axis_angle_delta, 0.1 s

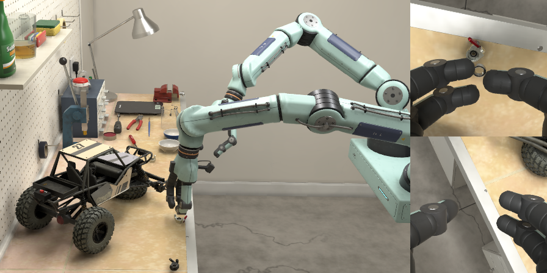R 734 -52 137, 43 45 -79, 86 -48 19, 45, tips 0 -35 177, 15 32 178, -15 33 178. L 841 224 50, 14 -1 -99, -24 97 -4, 5, tips 0 16 159, 15 -13 161, -15 -10 160. Camera 873 1725 860, -7 -93 -36, -100 5 4

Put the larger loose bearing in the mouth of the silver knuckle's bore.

right position: 0.0 0.0 0.0; gripper: 4.5; thumb: 0.0 0.0 0.0; index: 0.0 0.0 0.0; middle: 0.0 0.0 0.0
left position: 0.1 -0.8 -0.4; rotation: -0.18 0.00 -0.98 0.5; gripper: 0.2; thumb: 0.0 -0.2 -0.1; index: 0.0 0.3 -0.1; middle: 0.0 0.0 0.0
